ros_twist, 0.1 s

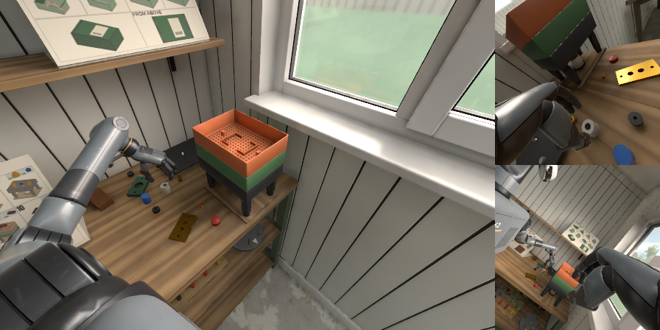R 361 -205 440, 11 57 -82, 14 80 58, 24, tips 16 26 124, 25 67 124, 6 67 125, -13 40 66. L 419 581 80, 0 -1 -100, -70 71 -1, 50, tips 17 -13 123, 27 -80 125, 6 -80 125, -13 -40 67. Base. Head 30 42. Camera 123 42 614, 64 37 -67, 50 -87 0

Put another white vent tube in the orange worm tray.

right_twist: {linear: {x: 0.000, y: 0.000, z: 0.000}, angular: {x: 0.00, y: 0.00, z: 0.00}}
right_gripper: {position: 0.024}
right_thumb: {thumb_x: 0.000, thumb_y: 0.000, thumb_z: 0.000}
right_index: {index_x: 0.000, index_y: 0.000, index_z: 0.000}
right_middle: {middle_x: 0.000, middle_y: 0.000, middle_z: 0.000}
right_ring: {ring_x: 0.000, ring_y: 0.000, ring_z: 0.000}
left_twist: {linear: {x: 0.000, y: 0.002, z: -0.132}, angular: {x: -0.04, y: 0.08, z: 0.08}}
left_gripper: {position: 0.043}
left_thumb: {thumb_x: -0.001, thumb_y: -0.060, thumb_z: 0.000}
left_index: {index_x: -0.004, index_y: 0.049, index_z: 0.001}
left_middle: {middle_x: 0.000, middle_y: 0.044, middle_z: -0.001}
left_ring: {ring_x: 0.000, ring_y: 0.000, ring_z: 0.000}
cmd_vel: {linear: {x: 0.000, y: 0.000}, angular: {z: 0.00}}
head: {pan: 0.00, tilt: 0.00}
